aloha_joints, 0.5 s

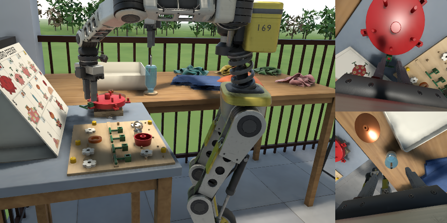R joints 128 61 -123 121 -74 82 -127, 368 -258 1047, 0 0 -100, 0 -100 0, 76. L joints 92 22 -115 72 -80 67 -76, 528 131 883, 0 0 -100, -83 56 0, 29. Torso joints 445. Base. Camera 157 1058 1163, 9 -94 -32, -99 -10 3
[1.602, 0.379, -2.012, 1.252, -1.400, 1.173, -1.332, 0.26, 2.242, 1.069, -2.155, 2.105, -1.296, 1.437, -2.216, 0.69, 0.445, 0.000, 0.000, 0.000]

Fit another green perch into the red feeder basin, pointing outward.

[1.706, 0.725, -2.088, 1.722, -1.534, 1.135, -1.537, 0.29, 2.243, 1.069, -2.155, 2.106, -1.296, 1.438, -2.216, 0.69, 0.445, 0.000, 0.000, 0.000]
